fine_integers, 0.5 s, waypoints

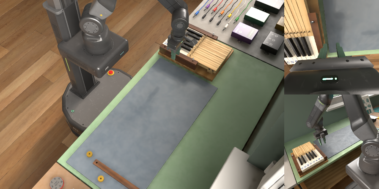R 450 144 112, 0 -1 -100, 1 -100 1, 30. Base. Camera 918 -766 1258, -33 45 -83, 81 59 -1
44982,14367,11249,31307,190,-57,2955,0,0,0

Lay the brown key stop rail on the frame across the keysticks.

48809,-4658,11248,31287,201,-26,2955,-1,-2,-2
